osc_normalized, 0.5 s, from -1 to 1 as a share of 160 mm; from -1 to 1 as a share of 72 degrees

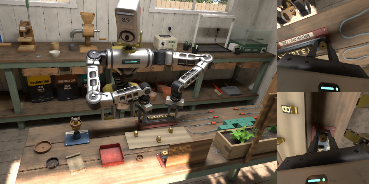R 315 36 870, 0 0 -100, -94 -35 0, 32. L 316 241 872, 0 0 -100, 50 86 0, 32. Base. Camera 1263 -335 1616, -83 29 -48, 28 96 9

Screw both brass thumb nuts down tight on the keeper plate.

[0.000, -0.004, -0.001, -0.001, 0.000, 0.574, 0.41, -0.003, 0.000, -0.003, 0.000, 0.002, 0.808, 0.41, 0.000, 0.000, 0.000]
